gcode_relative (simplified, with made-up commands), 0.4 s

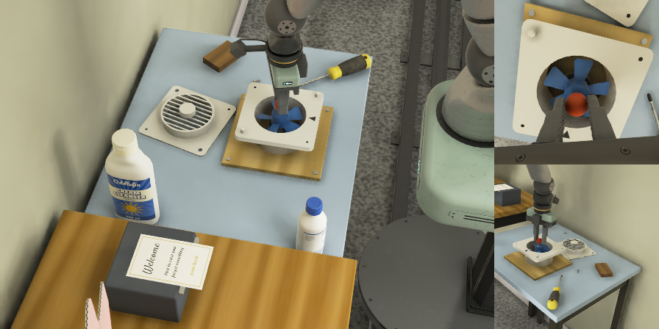R 428 43 841, 0 0 -100, 32 -95 0, 25. Camera 279 1111 1932, 13 -63 -77, -98 -20 0

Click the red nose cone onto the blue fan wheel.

G91 G1 X0.5 Y-0.1 Z-9.1 A0.0 B0.0 C0.0 S0.3
